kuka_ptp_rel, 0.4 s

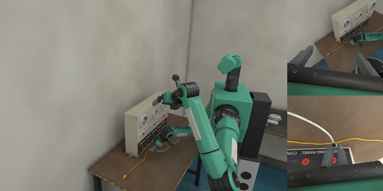R joints 20 2 -50 101 -7 -91 49, 536 38 65, 52 2 -86, -2 100 1, 12. L joints 14 81 42 123 -61 89 -18, 388 387 615, 56 -54 -63, -81 -54 -25, 110. Torso joints 741. Camera 206 1312 1048, 28 -88 -38, -95 -31 1

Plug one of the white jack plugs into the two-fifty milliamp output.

R: PTP_REL {A1 1.63, A2 -4.66, A3 3.13, A4 -6.75, A5 -5.27, A6 -2.61, A7 7.65}
R: GRIP(0.0)
L: PTP_REL {A1 0.00, A2 0.07, A3 -0.03, A4 0.04, A5 0.02, A6 -0.07, A7 0.04}
